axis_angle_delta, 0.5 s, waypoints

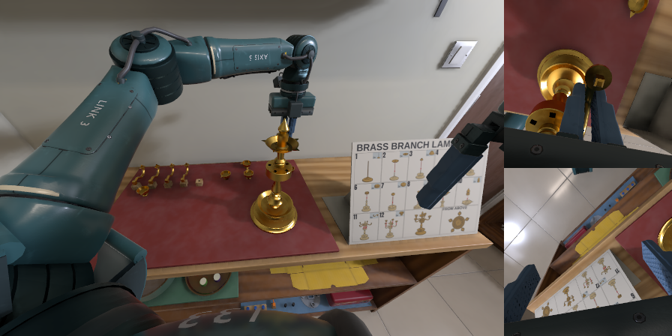R 320 -148 343, 0 0 -100, 0 100 0, 110. L 563 146 258, 3 2 -100, 52 -85 0, 9. Base. Head 26 37. Camera 108 38 487, 72 35 -60, 44 -90 0

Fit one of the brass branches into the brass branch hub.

right position: 0.0 0.0 0.0
left position: -2.4 2.6 -1.9; rotation: 0.08 0.10 -0.99 0.5; gripper: 0.0
base: 0.0 0.0 0.0
